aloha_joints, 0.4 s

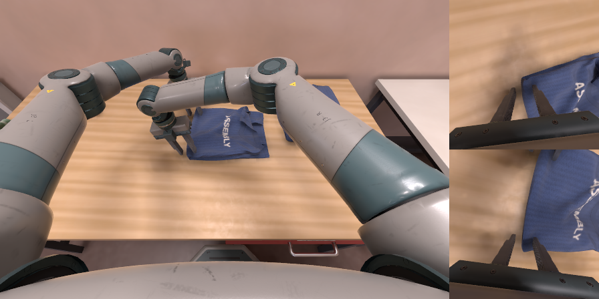R joints 83 -13 -106 71 87 -87 84, 544 150 826, 0 -23 -97, 2 -97 23, 47. L joints 79 20 -94 53 98 -73 21, 762 140 824, -4 -22 -97, -17 -96 23, 45. Torso joints 717. Base. Head 0 55. Camera 129 2 1430, 57 0 -82, 0 -100 0
[1.381, 0.345, -1.632, 0.929, 1.716, -1.273, 0.363, 0.35, 1.455, -0.229, -1.857, 1.233, 1.521, -1.516, 1.469, 0.36, 0.717, 0.000, 0.000, 0.000, -0.001, 0.960]

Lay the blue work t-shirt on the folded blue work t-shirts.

[1.362, 0.330, -1.629, 0.896, 1.710, -1.264, 0.345, 0.35, 1.436, -0.226, -1.863, 1.222, 1.507, -1.501, 1.468, 0.36, 0.716, 0.000, 0.000, 0.001, 0.002, 0.959]
